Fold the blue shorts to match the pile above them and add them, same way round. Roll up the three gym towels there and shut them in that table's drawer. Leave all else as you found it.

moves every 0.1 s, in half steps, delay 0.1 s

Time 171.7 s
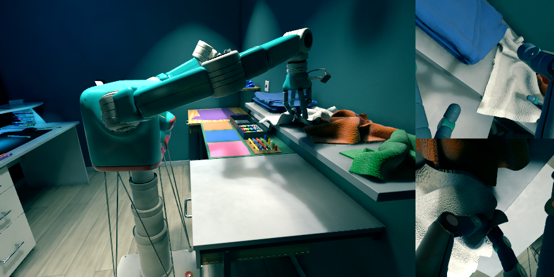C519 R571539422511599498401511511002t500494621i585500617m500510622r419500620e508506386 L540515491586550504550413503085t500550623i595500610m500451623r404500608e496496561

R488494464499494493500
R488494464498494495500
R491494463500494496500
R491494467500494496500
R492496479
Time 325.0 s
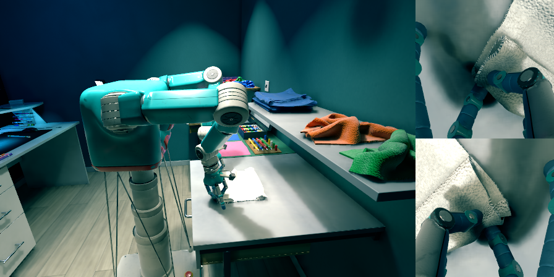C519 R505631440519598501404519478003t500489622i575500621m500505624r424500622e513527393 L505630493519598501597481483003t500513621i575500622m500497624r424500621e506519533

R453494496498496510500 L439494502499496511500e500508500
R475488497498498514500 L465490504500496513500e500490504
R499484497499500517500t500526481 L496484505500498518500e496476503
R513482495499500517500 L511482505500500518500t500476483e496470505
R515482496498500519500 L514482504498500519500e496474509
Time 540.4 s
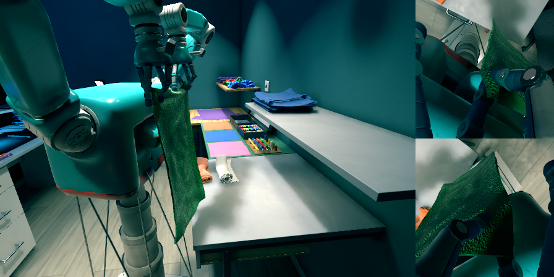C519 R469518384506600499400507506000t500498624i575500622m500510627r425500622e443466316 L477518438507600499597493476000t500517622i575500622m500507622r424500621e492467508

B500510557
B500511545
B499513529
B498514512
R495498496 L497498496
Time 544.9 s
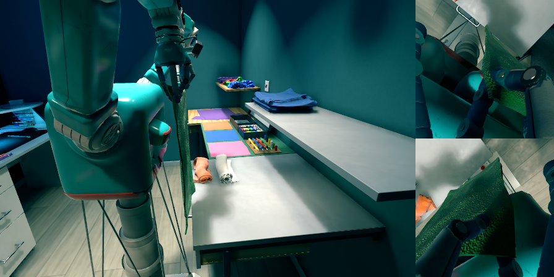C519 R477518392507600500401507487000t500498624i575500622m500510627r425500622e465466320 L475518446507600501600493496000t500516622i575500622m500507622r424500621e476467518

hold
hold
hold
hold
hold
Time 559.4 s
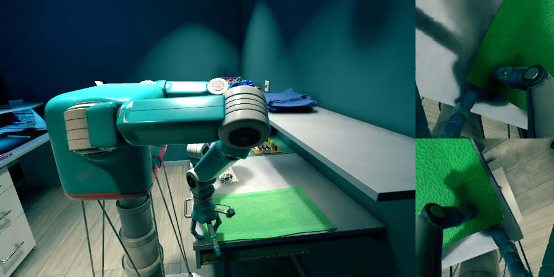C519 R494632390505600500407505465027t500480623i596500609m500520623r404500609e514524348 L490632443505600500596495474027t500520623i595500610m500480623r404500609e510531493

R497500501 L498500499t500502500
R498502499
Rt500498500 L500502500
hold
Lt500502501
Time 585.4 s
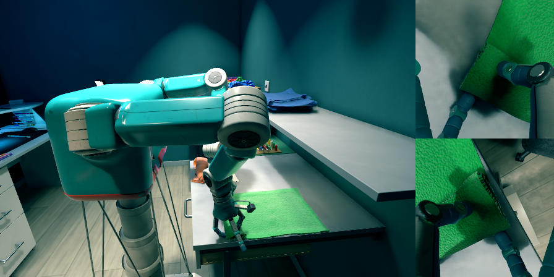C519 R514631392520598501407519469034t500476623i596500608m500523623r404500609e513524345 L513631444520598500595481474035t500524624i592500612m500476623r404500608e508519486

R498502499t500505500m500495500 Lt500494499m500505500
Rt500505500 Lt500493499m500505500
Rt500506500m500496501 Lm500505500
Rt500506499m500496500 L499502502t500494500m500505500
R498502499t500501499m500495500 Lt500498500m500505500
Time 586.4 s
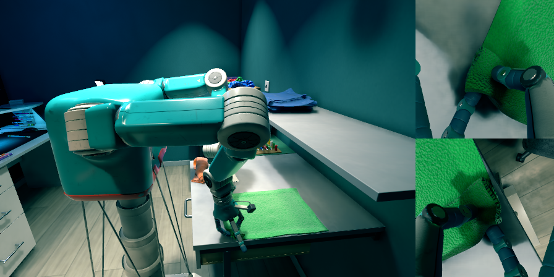C519 R514632392520598501407519469016t500481623i596500608m500511623r404500609e513525345 L513631444520598500595480474018t500519623i592500612m500487624r404500608e508520486

R498502499m500494500 Lm500507499
Rm500494499 Lm500508499
Rm500493501 L499502502m500509500
R498502499m500493501 Lm500509500
Rt500501500m500492500 Lt500485493i503500498m500521486r502500502
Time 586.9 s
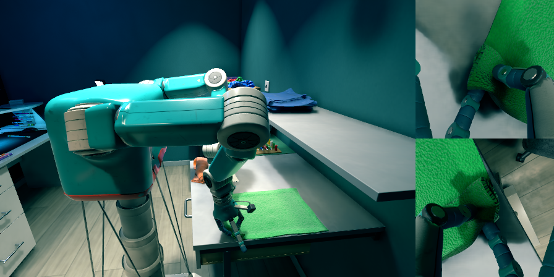C519 R514632392520598501407519469011t500480623i596500608m500505625r404500609e513525345 L513631444520598500595481474014t500520624i592500612m500493626r404500608e508520486

Rt500513494i498500501m500482485r501500501 Lt500473485i501500500m500533470r504500503
Rt500524487i496500503m500469470r503500503 L499502502t500467478i497500502m500537458r505500504
Rt500530480i495500504m500463457r506500505 Lt500470479i494500504m500535461r505500504
Rt500527482i495500504m500463460r506500505 L496502503t500471480i495500504m500535462r505500504
Ri495500504r506500504 Li498500502r505500504
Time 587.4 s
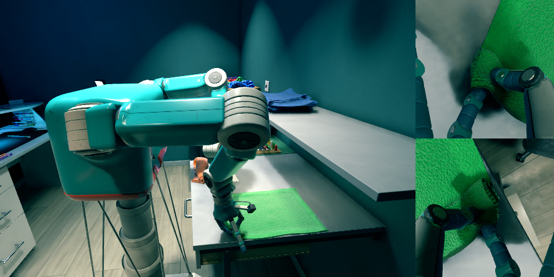C519 R514632392520598501407519469003t500485621i592500612m500501624r408500612e513525345 L513631444520598500594480474005t500516623i587500616m500498623r409500613e508520486

Rt500525483i495500504r505500504 Li499500500r506500504
Ri494500504r505500504 Lr506500504
Ri494500504r506500504 L496504503i498500501r506500503
R498502499i494500504r503500502 Li495500503r506500503
Ri494500503 Li494500503r506500503
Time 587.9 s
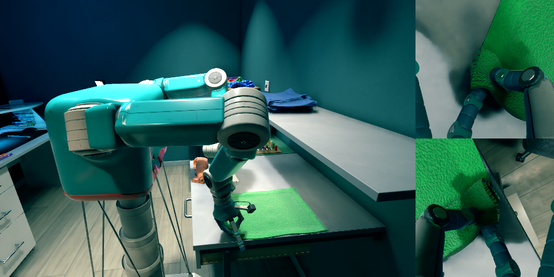C519 R514632392520598501407519469003t500485621i584500618m500501624r416500618e513525345 L513631444521598500594480474005t500516622i584500618m500498623r418500618e508520486

Rr501500500
Ri497500502 Lr504500502
Ri496500502r502500501 Li497500501r504500502
Rr504500502 Li497500501
Ri499500500
R496500500i499500500 L496500503
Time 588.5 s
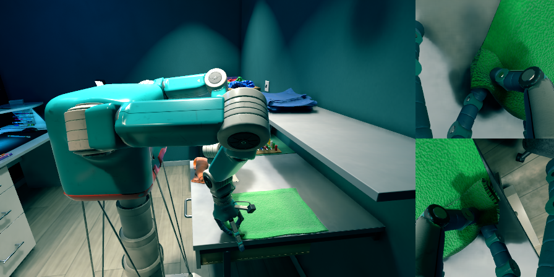C519 R514632392520598501407519469003t500485621i576500622m500501624r420500620e513525345 L513631444521598500594480474005t500516622i576500621m500498623r424500621e508520486

R488490501i499500500r503500501 L487492505
R481480502r503500501 L478484505502498501500
R478474501500502500500r503500501 L473476505
R475474502 L471476504500498500500
R468486503 L465488504
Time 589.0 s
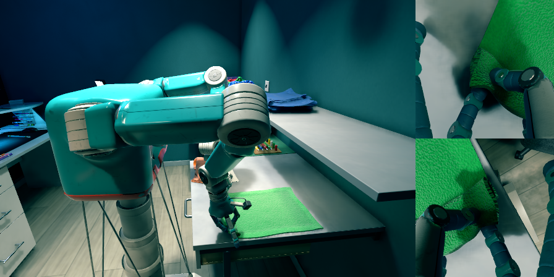C519 R510628392520598501407519470003t500485621i575500622m500501624r424500621e513523345 L509628445520598501595481475005t500516622i575500622m500498623r424500622e508518486

R460502501 L459504503501498503500e501508494
R456510499499500502500 L455512501e501514487
R459510498500500504500 L458510500500500504500e501516489
R477500498499500511500 L478500501499500511500
R496490498499500517500 L497490501499500517500
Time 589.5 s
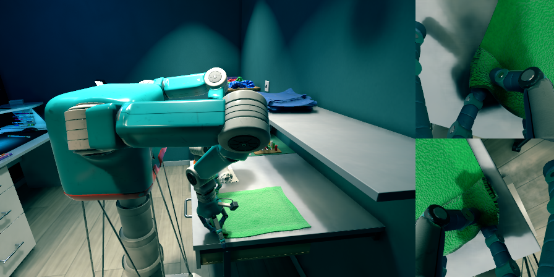C519 R500629392517599501406517470003t500485621i575500622m500501624r424500622e513526346 L498630446517599501596484475005t500516622i575500622m500498623r425500622e508519485

R509484500500500520500 L509484500500500520500
R512484499499500522500 L511484501500500520500
R514486498497500525500 L515486500500500524500
R518488500497500530500 L520488500500500529500
R522490499499502530500 L522490501498500532500
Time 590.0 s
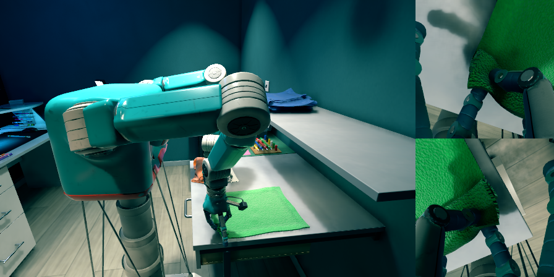C519 R503626392496600499405496469003t500486621i575500622m500502624r424500622e513518346 L501626446497600501597504476004t500515622i575500622m500497623r425500622e508516489

R522490499501502531500 L522490501498500532500
R520494500498500532500 L520494500499500530500
R518496500498498532500 L520498500499502530500m500536461
R518498500499500530500m500461459 L522498501499502530500
R521500499500500529500t500523485 L522498501500500529500t500475482
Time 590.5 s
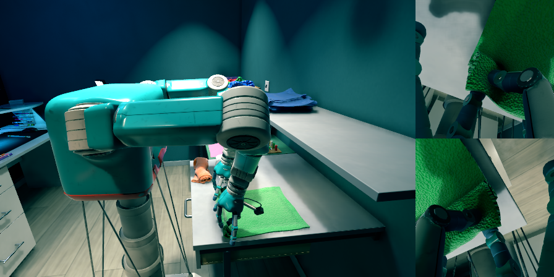C519 R508625392467594499410468470003t500487620i575500622m500502625r424500622e513524342 L507625446467594500591532475004t500513621i575500622m500496624r425500622e510527500

R521502499500500529500e503538512 L520502500499500526500
R521504499499500526500e503540517 L520506500499500526500
R520506500498500523500t500522485e502544519 L522506501500500524500
R520508500498500523500e502548525 L520508500500500524500
R524508500499500526500 L524510500500500524500
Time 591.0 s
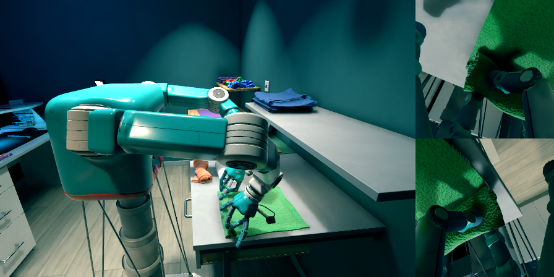C519 R514626392444583498421446471002t500487620i575500622m500503625r424500622e513536345 L512626445444583499580554475003t500512621i575500622m500496624r425500622e509541498

R522512499499500526500 L524514500500500524500
R516508499500500515500 L515508500500500515500
R505502498 L506500501500500504500
hold
hold
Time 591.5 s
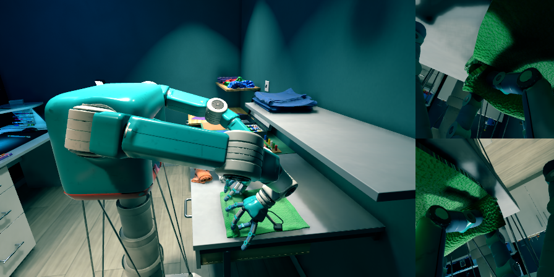C519 R518628392433574498430435470002t500488619i575500622m500503625r424500622e513546351 L516628445432574498572565475003t500512620i575500622m500495624r425500622e507551489

hold
R503496499501500489500t500519488i502500499m500464464r498500499 L502496501501500489500t500479486i502500499m500534466r498500499
R505494498501500478500t500507496i509500495m500483484r491500496 L504494500501500478500t500492495i510500495m500516485r491500495
R505494498501500474500t500493502i517500490m500511497r485500491 L506492501501500474500t500507501i513500493m500490497r485500492
R505496498499500473500t500487504m500521498r485500491 L506494501500500471500t500513503i517500489m500481500r484500490
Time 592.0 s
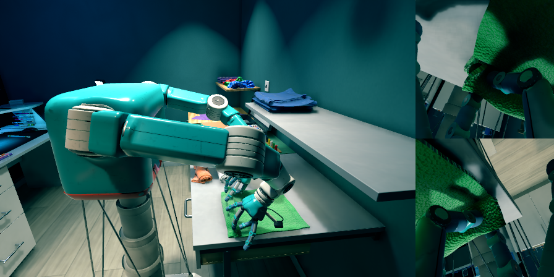C519 R519628392441581499423443470004t500488619i580500619m500505624r419500619e513543349 L517628445440580499578557475005t500512620i581500619m500493623r420500619e508548492

R507496499498500471500t500486504i510500493m500522498r489500492 L508496502501500470500t500514503i513500491m500480500r488500491
R509494500500500467500i507500494m500517500r492500494 L509494500502500468500m500484501r495500496
R509494500503500466500t500498501m500506501 L507494499501500465500t500502500m500494500r498500498
R507496499503500466500 L507494499501500465500t500499500i501500499m500499500r497500497
R506494501501500465500t500506498i501500500m500494498e500456500 L507492499500500467500m500502500r497500497
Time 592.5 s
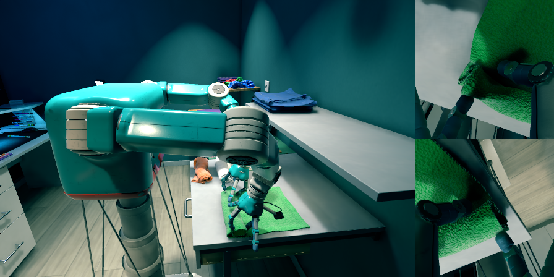C519 R522628392467594499410468470039t500474623i595500609m500526623r404500609e513533344 L520628445468595500592531475039t500526623i596500609m500473623r407500612e510536497

R506492501500500467500t500513494i498500502m500483493r503500502 L506490501499500469500r497500497
R506490501501500470500t500514494i495500504m500482492r506500505 L504490500501500470500i501500499e500448482
R504488500501500470500t500506498i495500504m500491497 L504488500502500468500
R498472499502500468500t500500502i495500504m500501502r505500504 L498472499502500468500
R487458500501500470500t500497503i495500504m500505504r505500504 L487458499501500470500
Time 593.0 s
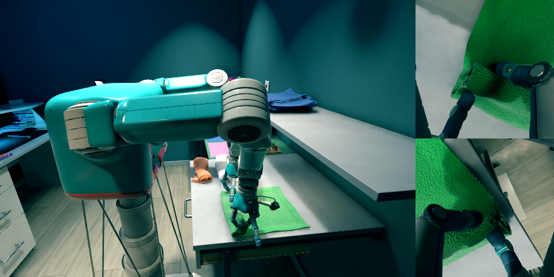C519 R525626392497600499405497470010t500487619i592500612m500511617r409500613e513521344 L523625445498600500597502475036t500525623i595500610m500475623r404500608e509521494

R470466499499500473500i495500504m500505503r506500504e492450516 L470468499501500474500
R453486498499500478500t500499501i494500504m500503502r503500502 L451486501501498478500e486458465
R445498499501500478500i497500502m500502502r500500499 L444496502500498480500e493486477
R451498501500500480500t500499501i501500499m500502502 L449498500500500480500
R470498503501500487500i504500497r497500498 L470498499
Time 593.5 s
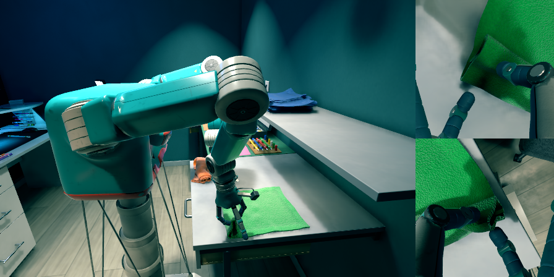C519 R515621392521598500407520469019t500484622i585500617m500516622r414500616e511512347 L513620446521598501595480475036t500525623i595500610m500475623r404500608e506507485

Ri505500496r496500497
Ri505500497m500501500r496500497
Ri504500497r496500497 L500498500
hold
R504496497501502494500t500497501i501500499m500503501r497500498
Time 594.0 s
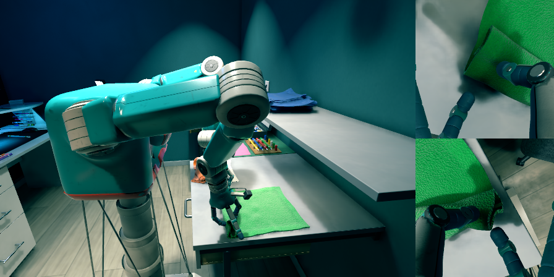C519 R512621392524597500408523469021t500483622i592500612m500518622r409500612e512514347 L511620446524597501594477475036t500525623i595500610m500475623r404500608e506508484

R511496496501502489500t500492501i504500496m500507501r497500498
R512498497501500487500t500490501i506500495m500509501r497500497
R512498497501500487500t500492500r498500498
R519500498500500491500i505500495
R526504501i503500498r497500497
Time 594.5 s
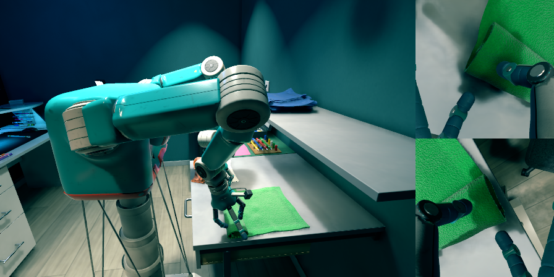C519 R516620391533594501410532470040t500473623i594500610m500526624r406500611e512515346 L511620445524597501594477475036t500525623i595500610m500475623r404500608e506508484

R530506503i502500498r497500497
R530508501
R526506501499500502500i501500499
R520506500500500504500
R520504500500500504500
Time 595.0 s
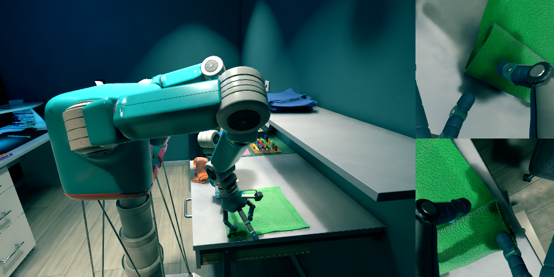C519 R524623392533594501410532470042t500472623i596500608m500527624r407500611e512516347 L511620445524597501594477475036t500525623i595500610m500475623r404500608e506508484

R518502500500500504500
R511482501499500506500
R497466501501500507500
R479472501500500504500
R467490500500500504500
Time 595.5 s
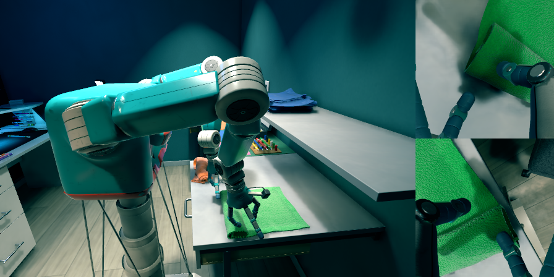C519 R526619392528596501408527470042t500472623i596500608m500527624r407500611e512512347 L511620446524597501594477475036t500525623i595500610m500475623r404500608e506508484

R462498502500500504500
R460500501
R460500501499500502500
R464498501499500502500
R478498501499500502500
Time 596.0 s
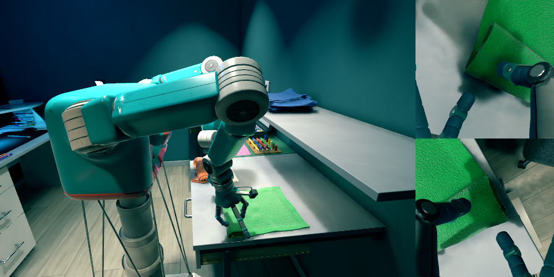C519 R516620392525597501408524470042t500472623i596500608m500527624r407500611e512512347 L511620445524597501594477475036t500525623i595500610m500475623r404500608e506508484

R491498500
hold
hold
R500508500501500498500 L501506498500500496500t500503500m500497500
R499518502500498496500 L503516499499502493500
R497524501501496494500 L503520499
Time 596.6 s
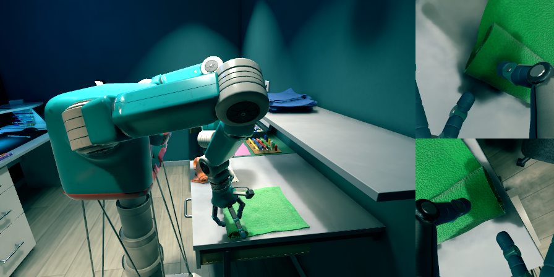C519 R514620392525597501408524470042t500472623i596500608m500527624r407500611e512513347 L511621445525597501594476475037t500526623i595500610m500475623r404500608e506509484

R499522502 L504520500500502496500
R501522503 L505522498e504522495
R504524502 L504522500499500502500e503518495
R504524500500500504500 L506522501500500504500
R505520498 L504522500500500504500
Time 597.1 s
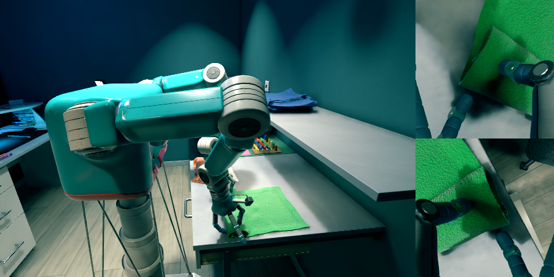C519 R515628393527596501409526469042t500472623i596500608m500527624r407500611e513521348 L513628445527596500593474474042t500528623i595500610m500472623r404500608e507515483

R503512499 L503512499
L500502500
Rm500501500
hold
Rt500504500m500496500 Lt500496500m500503500
R500498500t500505500m500495500 Lm500504500
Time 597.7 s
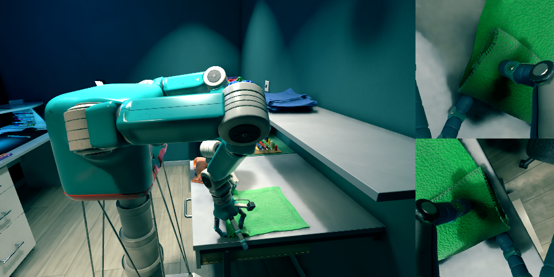C519 R516631393525597501408524469041t500473623i596500608m500527623r407500611e513523348 L514631445526597500593475474041t500527623i595500610m500473623r404500608e508518483

R500500500t500505500m500495500 L500500500t500495500m500504500
R500502500t500505500m500495500 Lt500495500m500504500
Rt500505500m500495500 L497502501t500495500m500504500
R500502500t500505500m500495500 Lt500495500m500504500
Rt500506500m500495500 Lt500494499m500504500
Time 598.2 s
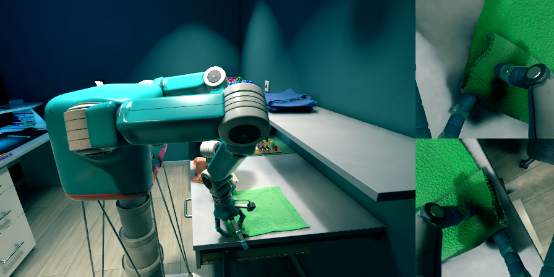C519 R516631393525597501408525469028t500479624i596500608m500520623r407500611e514523348 L514631445526597500593475474030t500522624i595500610m500478623r404500608e508518483

Rt500506499m500495500 L497502501t500499499m500504500
Rt500503499m500495500 Lm500504500
R498500499499500502500t500501499m500494500 Lm500505500
R498502499m500494500 Lm500505500
Rm500493499 Lt500500501m500505500
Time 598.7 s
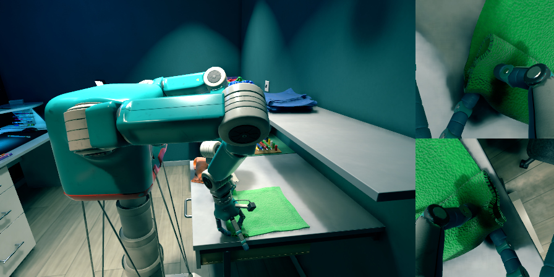C519 R516631393525597501408524469021t500480624i596500608m500515624r407500611e514523349 L514631445526597500593475474025t500522623i595500610m500484623r404500608e508518483

Rm500493499 L498502499m500505500
Rm500493499 Lm500505500
Rt500503499m500496498 Lm500506500
Rt500515493i497500502m500481488r498500498 Lm500506500
Rt500526485i495500504m500468474r501500500 Lt500500499m500507499
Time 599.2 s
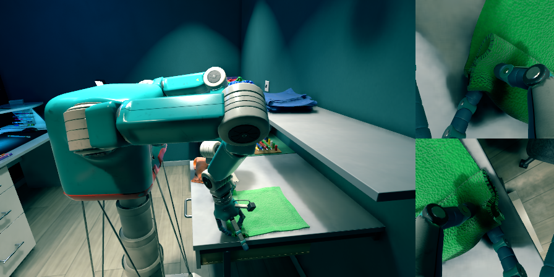C519 R516632393525597501408524469018t500480624i596500608m500511624r407500611e514523349 L514631445526597500593475474019t500522624i595500610m500489624r404500608e508518483

R498500499t500531479i495500504m500463465r503500503 L500502500m500508499
Ri495500504m500469470r504500503 Lm500509501
R498502499t500527481i495500504m500470471r504500503 Lm500509500
Ri495500504 Lt500494498i501500499m500514494r500500501
Ri494500504r504500502 Lt500482492i499500501m500525478r502500502
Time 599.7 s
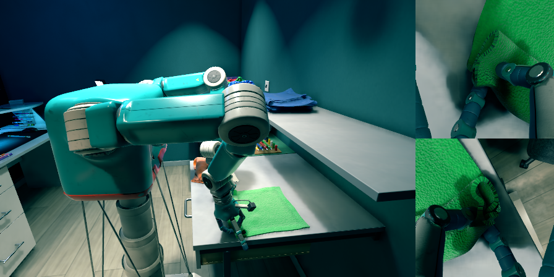C519 R516632393525597501408524469006t500484622i589500614m500503619r412500616e514523349 L514631445526597500593475474014t500524623i595500610m500497626r404500608e508518483

Ri494500504r502500501 L499502502t500472484i496500503m500534461r505500504
R498502499i494500503r502500501 Lt500471482i494500505m500535458r505500504
Ri494500503r505500503 Li494500504m500534461r505500504
Ri495500503 L497502501t500475484i495500504r505500504
Ri495500503 Li494500504r505500504
